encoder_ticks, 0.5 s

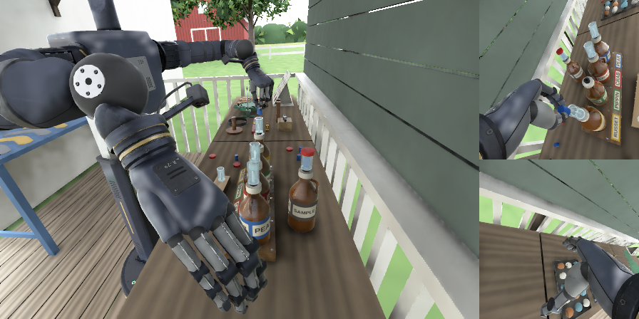R joints 91 65 -91 85 66 -62 45, 631 -441 347, 0 0 -100, 95 -30 0, 96, tips 15 -26 115, 21 120 115, 4 120 116, -13 121 113, -28 116 93. L joints 88 71 -87 125 75 -57 27, 475 220 347, 0 0 -100, -85 53 0, 12, tips 15 -32 125, 24 -59 126, 6 -60 126, -10 -41 61, -22 -40 55. Torso joints 786. Base. Camera 752 -597 583, -37 80 -48, 92 39 -6
3084,2784,1018,3021,2794,1342,2555,96,15,-26,115,21,120,115,4,120,116,-13,121,113,-28,116,93,3054,2852,1056,3471,2896,1395,2350,12,15,-32,125,24,-59,126,6,-60,126,-10,-41,61,-22,-40,55,786,0,0,2048

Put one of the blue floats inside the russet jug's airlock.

3084,2784,1018,3021,2794,1342,2555,96,15,-26,115,21,120,115,4,120,116,-13,121,113,-28,117,93,3045,2840,1053,3473,2889,1400,2350,0,15,-38,124,23,-57,125,6,-57,125,-10,-41,61,-22,-40,55,786,0,0,2048
